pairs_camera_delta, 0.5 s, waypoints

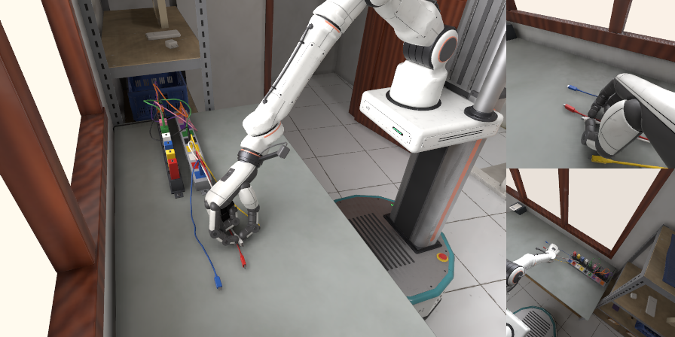R -33 179 830, 20 96 19, -90 26 -35, 0, tips 24 54 154, 26 78 157, 10 61 92, -14 58 82, -30 58 75. Base. Camera 651, 0 -80 -61

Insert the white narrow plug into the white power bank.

position x=+18 y=-12 z=-3 rotation rx=+0.0 ry=-2.8 rz=-2.1 thumb thumb_x=+1 thumb_y=+5 thumb_z=-2 index index_x=+1 index_y=-5 index_z=-2 middle middle_x=+0 middle_y=+2 middle_z=-3 ring ring_x=+0 ring_y=+2 ring_z=-3 little little_x=+0 little_y=+1 little_z=-2 | base forward=+0 left=+0 turn_left=+0.0
